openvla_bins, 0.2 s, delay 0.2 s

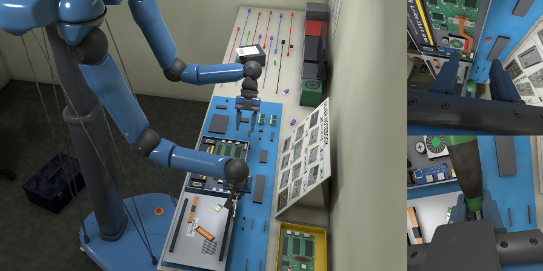R 123 198 1500, 9 39 92, 98 14 -15, 24. L 162 -29 1650, -10 98 19, 98 13 -16, 46. Base. Camera 1259, -1 -74 -67

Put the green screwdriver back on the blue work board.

141 157 111 107 126 132 38 150 115 159 146 130 125 98 128 128 128
